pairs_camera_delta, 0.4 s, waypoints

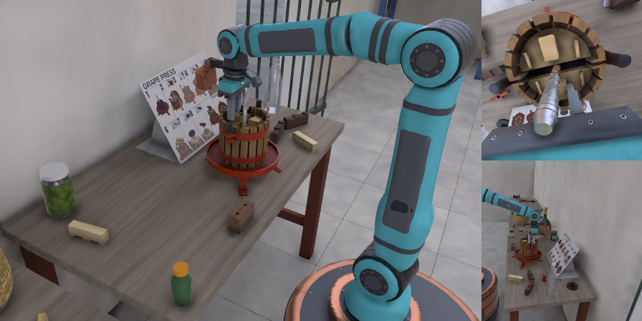R -22 -141 1385, -4 83 55, -49 46 -74, 21. Camera 837, 4 -84 -55

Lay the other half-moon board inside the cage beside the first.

position x=-1 y=+1 z=+0 grip=+13
